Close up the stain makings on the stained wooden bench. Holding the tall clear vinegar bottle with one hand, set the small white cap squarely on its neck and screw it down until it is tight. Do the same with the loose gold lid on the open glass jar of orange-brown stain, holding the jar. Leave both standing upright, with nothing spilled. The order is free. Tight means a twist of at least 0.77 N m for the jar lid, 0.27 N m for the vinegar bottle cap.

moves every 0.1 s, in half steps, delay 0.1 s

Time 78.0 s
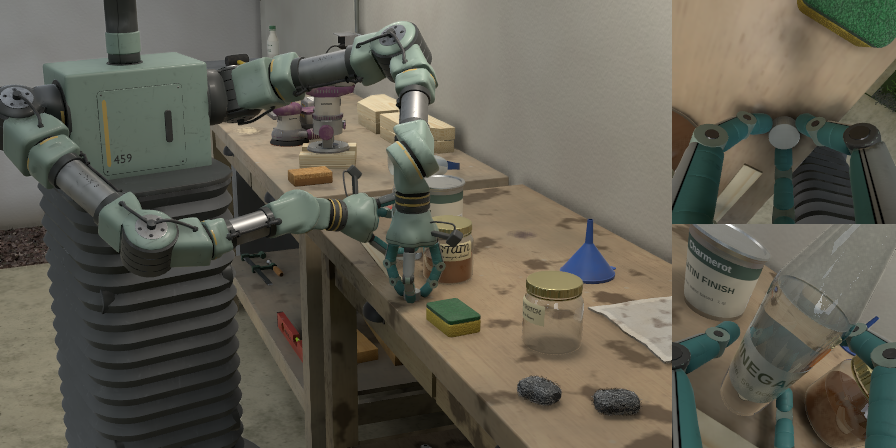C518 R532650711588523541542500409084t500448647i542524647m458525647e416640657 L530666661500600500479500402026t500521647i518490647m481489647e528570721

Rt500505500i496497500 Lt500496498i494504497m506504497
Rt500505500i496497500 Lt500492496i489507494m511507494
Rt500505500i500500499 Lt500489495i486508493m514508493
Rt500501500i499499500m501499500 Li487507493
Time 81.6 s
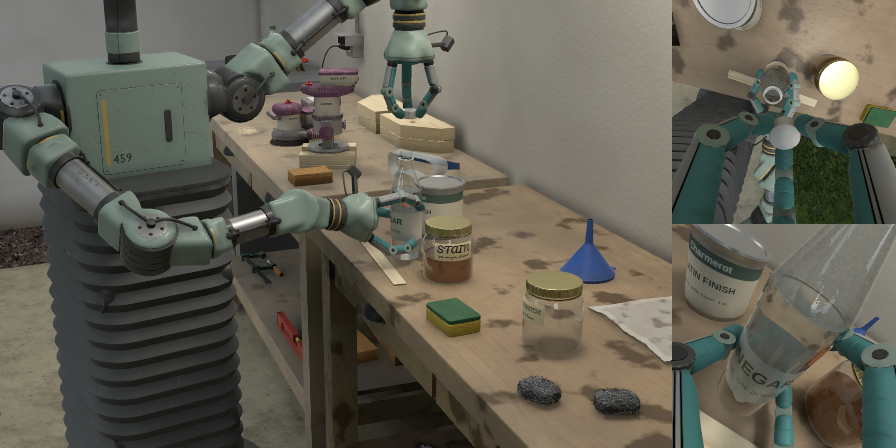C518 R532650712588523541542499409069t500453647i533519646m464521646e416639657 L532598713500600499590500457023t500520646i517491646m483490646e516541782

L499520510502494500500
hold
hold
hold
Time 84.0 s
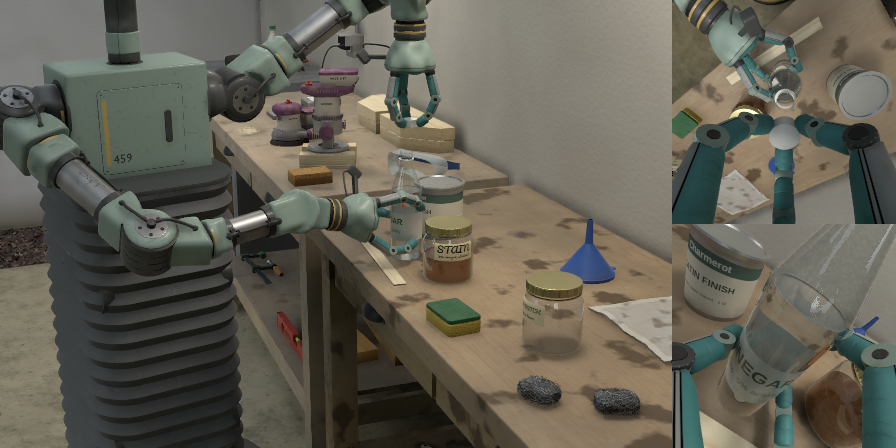C518 R532650712588523541542500409069t500452647i534519646m464521646e416639657 L532601714500600500478500598023t500520646i517491646m483490646e517544783

hold
L496498500
L496506502500496500500
L494516502500490500500t500489495i489507494m511507495
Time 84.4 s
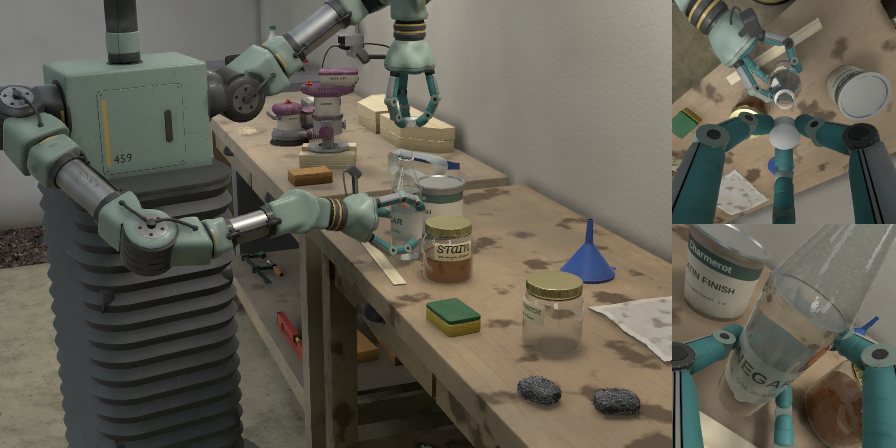C518 R532650712588523541542500409069t500453647i534519646m464521646e416639657 L532601714500600500477500597023t500520646i517491646m483490646e517544783

L492532504500480500500
L490542505500474498500
Rm502491499 L492546504500470498500
L492542502500472500500
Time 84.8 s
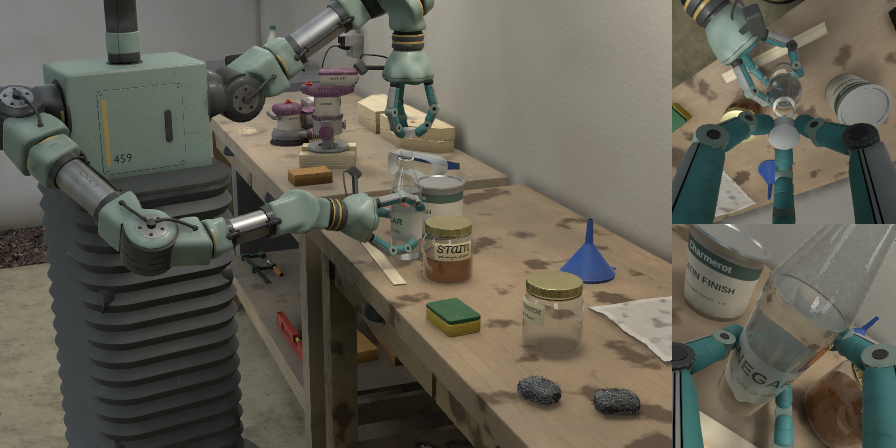C518 R532650712588523541542500409069t500453647i534519646m464521646e416639657 L531608715500600500465500594023t500520646i517491646m482490646e519548784

L494532502500478500500e520536501
L494522500500486500500e526548500
L494516498500492500500e538574498
L496514500500492500500e544590495
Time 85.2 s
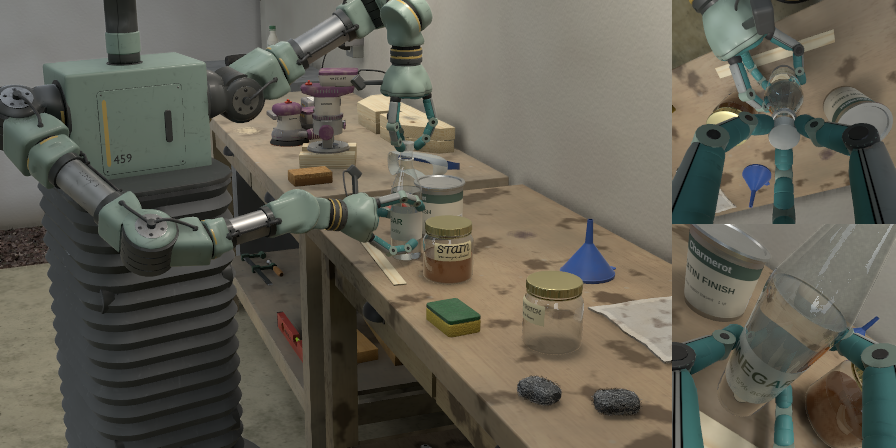C518 R532650712588523541542500409069t500453647i534519646m464521646e416640657 L531613715500600500455500590023t500520646i517491646m482490646e523556784

L498512502500492500500e536580496
L500510504e522554499
L498504502500496500500
L496502502
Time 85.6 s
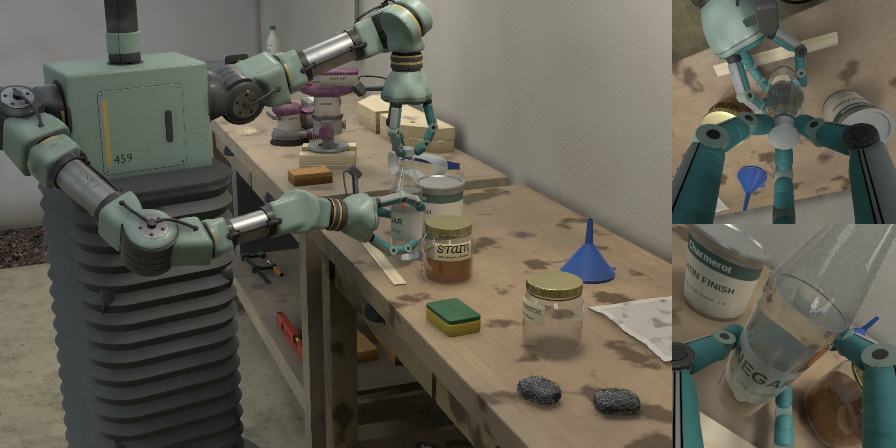C518 R532650712588523541542500409069t500453647i534519646m464521646e416639657 L531615715500600500452500588023t500519646i517491646m482490646e528566784

hold
hold
hold
L498500502500516500500
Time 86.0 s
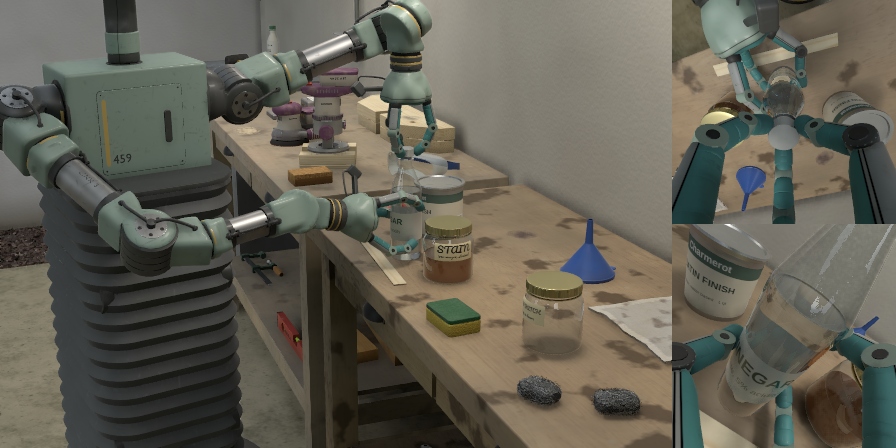C518 R532650712588523541542500409069t500453647i534519646m464521646e416639657 L531615715500600500452500588023t500519646i517490646m483489646e528567784

L498500500500534500500
L498500500500560500500
L498500500500580500500
L498500500500600500500e500498500
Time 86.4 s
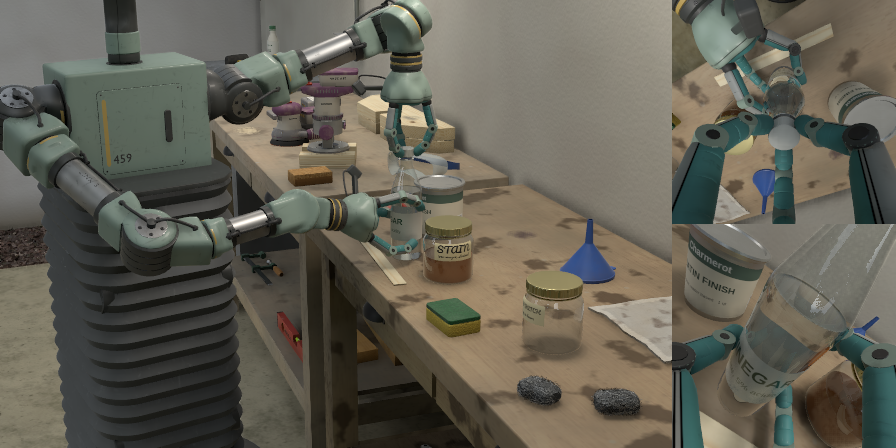C518 R532650712588523541542500409069t500453647i534519646m464521646e417639657 L531615715500600500478500597023t500519646i517490646m482490646e528566784

L498500500500614500500
L498502500500622500500
L496500502500626500500
L496500502500626500500
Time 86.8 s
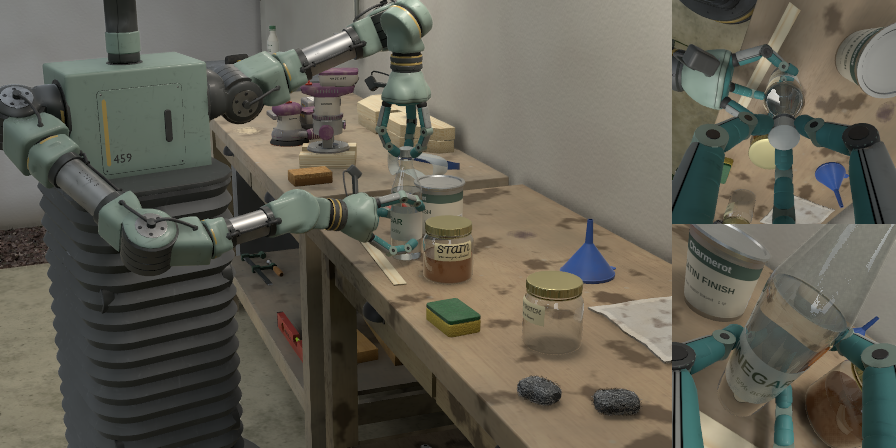C518 R532650712588523541542500409069t500453647i534519646m464521646e416639657 L531615715500600500552500585023t500519646i517490646m482490646e527564784

L496500502500626500500
L496500500500626500500e498494500
L496502500500626500500
L498502500500626500500
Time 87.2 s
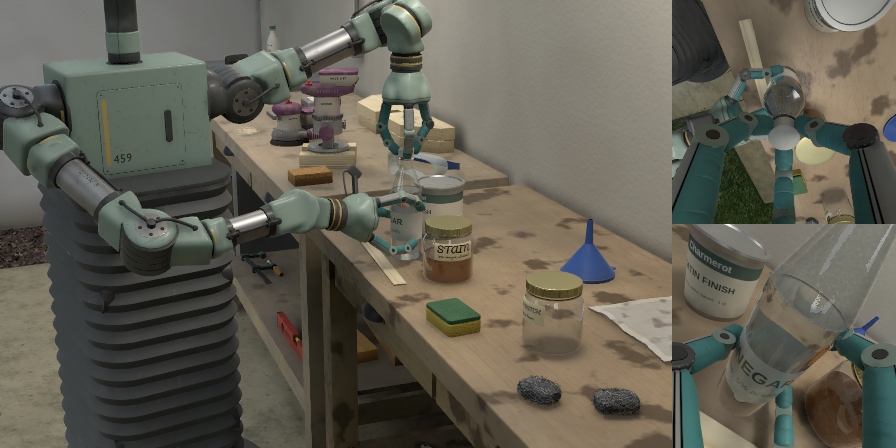C518 R532650712588523541542500409069t500453647i534519646m464521646e416639657 L531615715500600500593500537023t500519646i517490646m482490646e526563785

L498500500500626500500
L496500502500626500500
L496500502500626500500m512506494e496490498
L496502502500626500500
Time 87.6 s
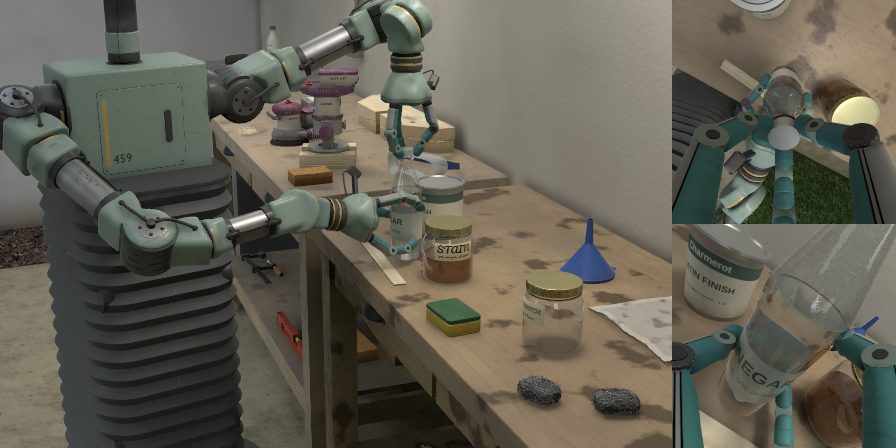C518 R532650712588523541542500409069t500453647i534519646m464521646e416639657 L531615715500600500590500457023t500519646i517490646m483489646e525560785

L496500500500624500500
L496500502500610500500
L496500502500592500500e500498498
L496500502500570500500
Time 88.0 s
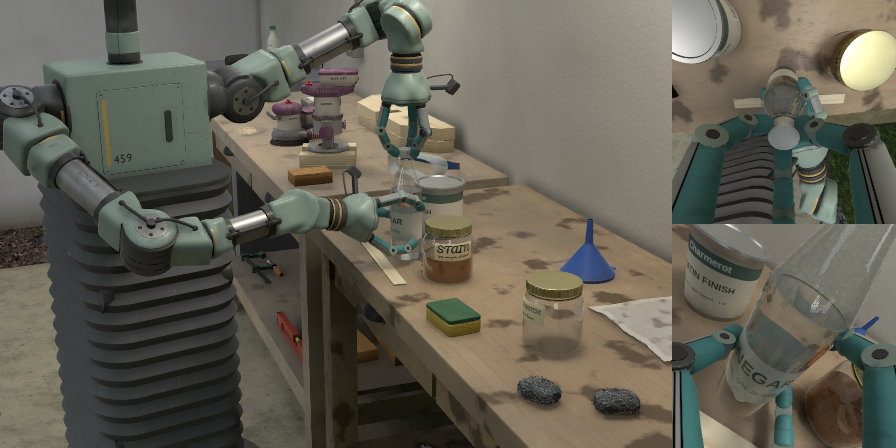C518 R532650712588523541542500409069t500453647i534519646m464521646e416639657 L531615715500600500554500416023t500519646i517491646m483489646e525558785

L496500502500552500500
L496500502500530500500
hold
hold
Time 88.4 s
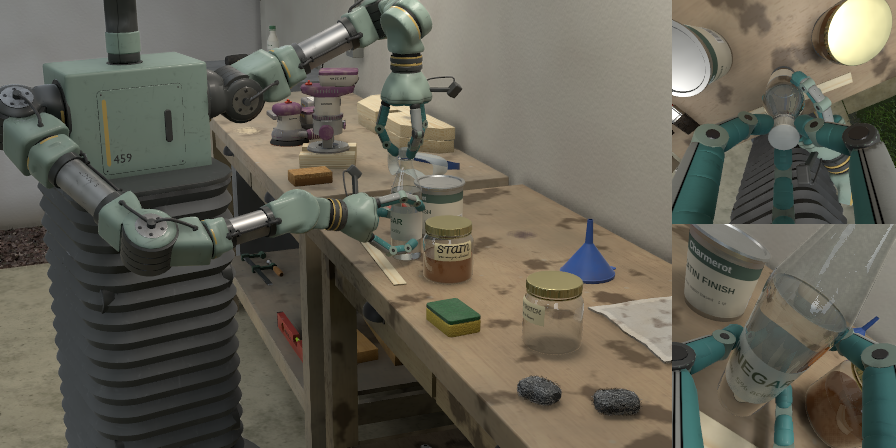C518 R532650712588523541542500409069t500453647i534519646m464521646e416639657 L531616715500600500533500406023t500519646i517491646m483489646e525558785

L496500502500502500500
hold
Rt500520496i492488497m505489498 L496500502500504500500t500488494i485508493m513509494
Rt500523495i488485496m509486497 L496500502500518500500t500485492i482510490m517511491
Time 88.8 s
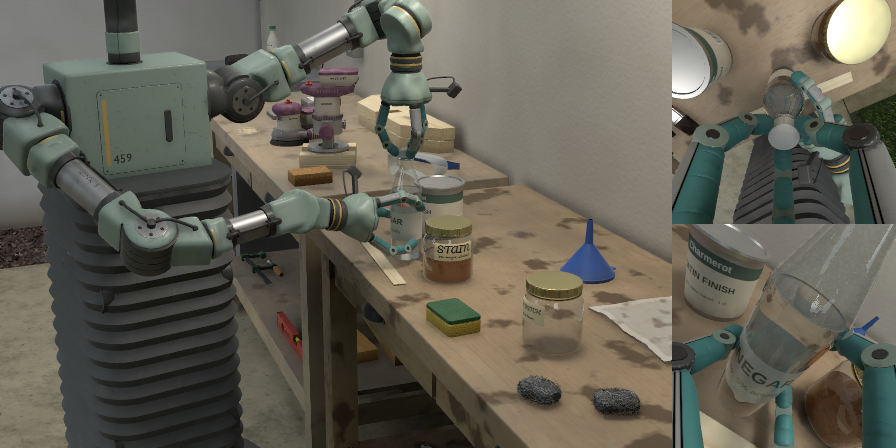C518 R532650712588523541542500409069t500453647i533519646m464521646e416639657 L531616715500600500532499405023t500519646i517491646m483489646e525558785

Rt500522495i488485495m510485497 L496500502500536500500t500484492i481510490
L496500502502562500500
Ri489485495m508485497 L496500502502582500500i482511490
L498500502502604500500e498492496
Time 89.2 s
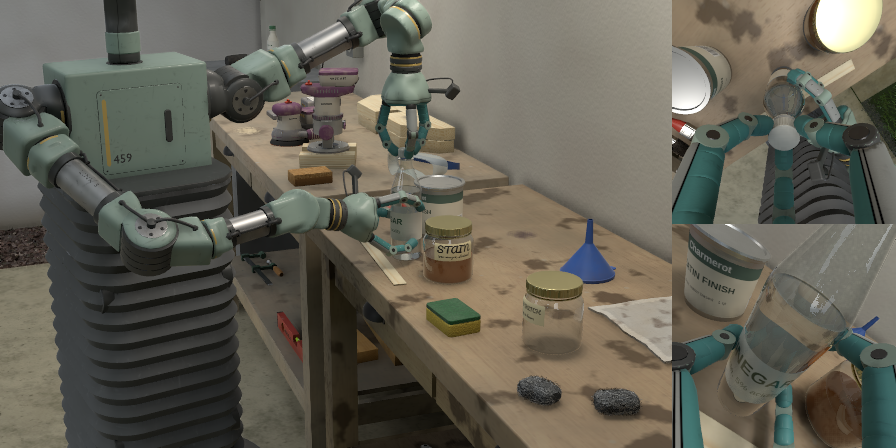C518 R532650712588523541542500409068t500452647i533518646m465520646e416639657 L531616715500600500503500400023t500519645i516490646m483490646e524557785

L498500500500620500500
Ri490485495m507485497 L498500502500630500500
L496500502500632500500
L496498502500632500500e498494498
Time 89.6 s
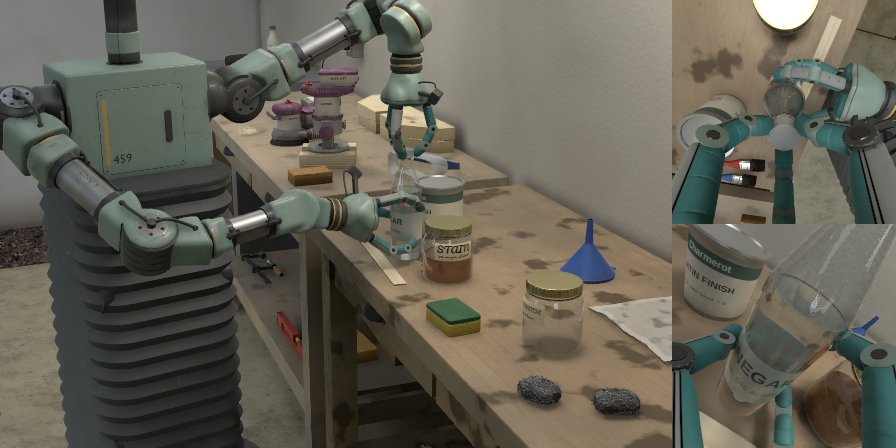C518 R532650712588523541542500409068t500452647i533518646m465520646e417639657 L531616715500600500437500423023t500519645i516490646m483490646e523555785

L498498502500632500500
L498498502500632500500i483512490m519510490
L498498502500630500500
L496498500500620500500i485514491m520508490e500496496
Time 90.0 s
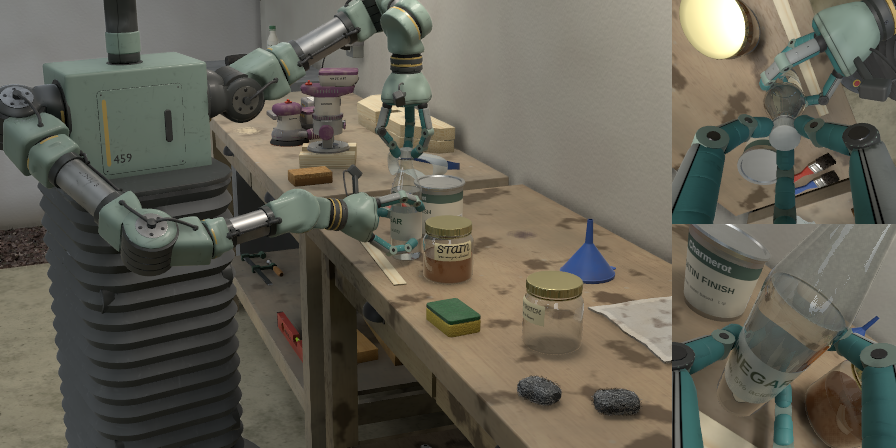C518 R532650712588523541542499409068t500452647i533518646m465520646e417639657 L531616715500600500401500488023t500519645i513487645m480493646e522554785

L496498500500608500500i489516492m523504490
L498498502500592500500t500485493i492518492m526501489
L498498502500578500500i493521492m527498489
L498498502500562498500i494524491m527495490
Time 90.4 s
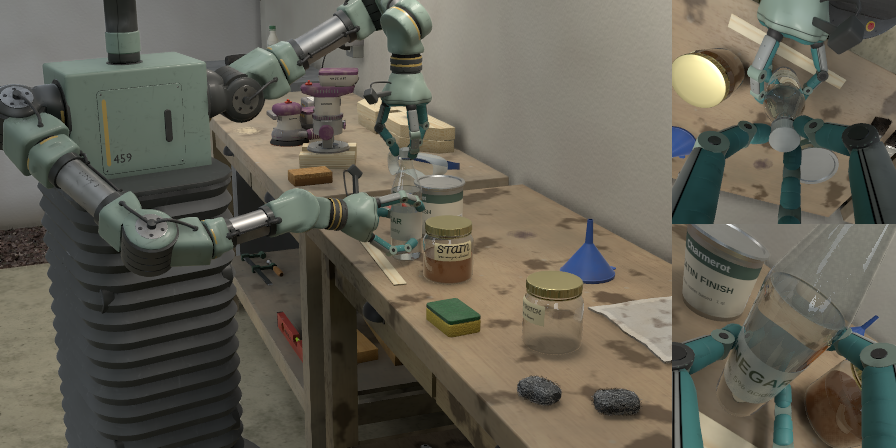C518 R532650711589523540541500409068t500452647i533518646m465519646e416640657 L531616715500600500410500544023t500518645i509483645m479499645e522553785

L498496500500550498500t499485493i495527491m527493490
Ri492486496m507486497 L498496500500532500500i494529489m523489492
hold
L498498500500508500500
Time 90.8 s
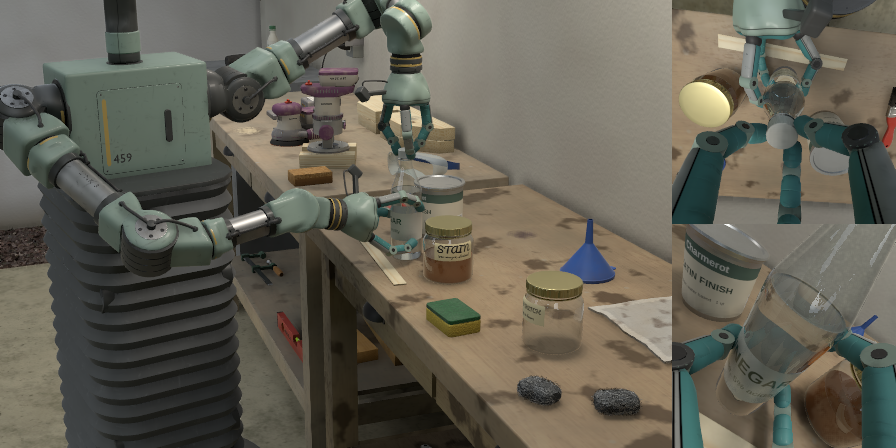C518 R532650711589523540541500409067t500452647i532518645m464519646e416640657 L531616715500600500421500562021t500519646i511482645m483499644e522553785

hold
Lt499484492i491529488m518492493
Lt499488494i491522491m512497495
Lt500496498i496506498m504499499
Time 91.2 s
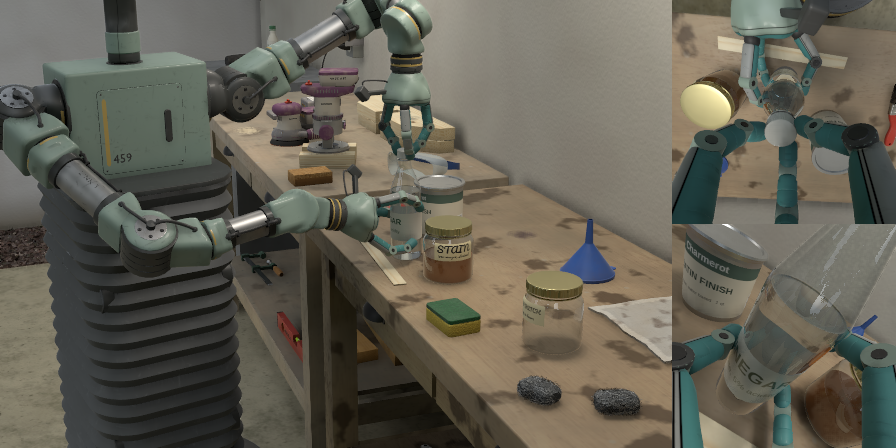C518 R532650711589523540541500409067t500452647i532518645m464519646e416640657 L531616715500600500422500563020t500519645i512482646m486498643e522553785

L496496500t500501500i501500500m499499500
Lt500502500i503499500m499497500
Lt500503500i504500500m498496500
L498498500500500500500t500504500i505499500m497496500
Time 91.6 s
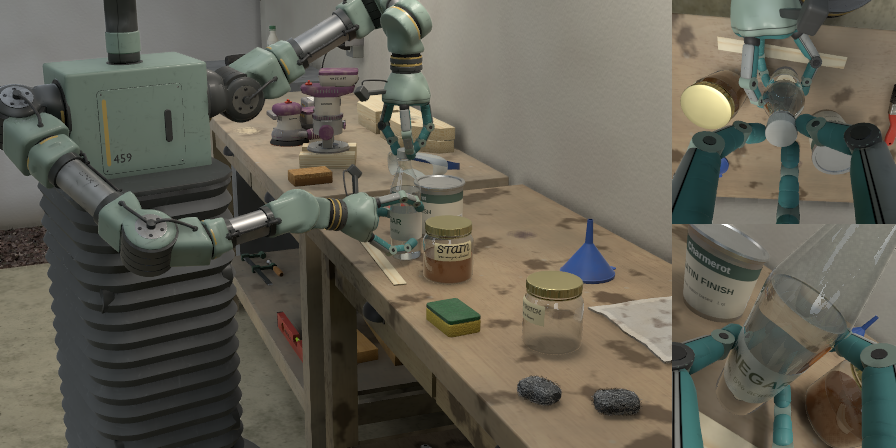C518 R532650711589523541542500409067t500452647i532518645m464519646e416640657 L531616715500600500423500563026t500521646i513480645m483497644e522552785

Lt500513500i515498501m488488502
Li514500501m485486502
Lt500509501i511502501m489489502
L496496502i506502500m495495501
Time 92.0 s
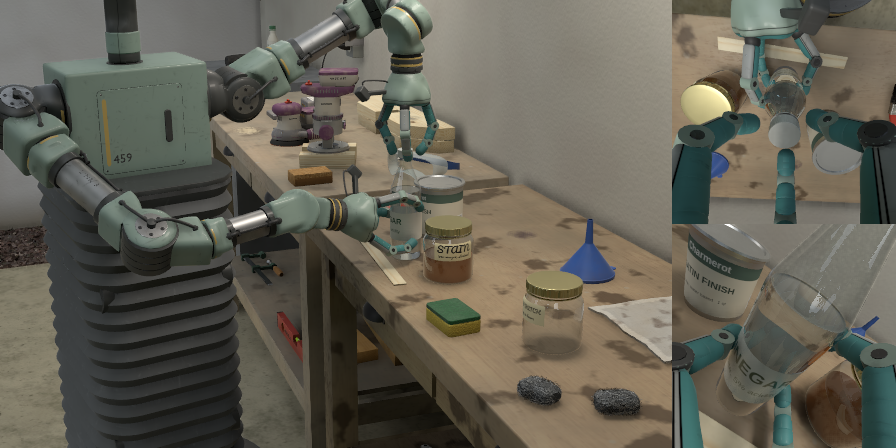C518 R532650712588523541542500409068t500452647i532518645m464519646e416639657 L531616715500600500422500563051t500534646i527481647m471484646e522552785

hold
L496492502i501501500
L496490500
L498490500i500501500
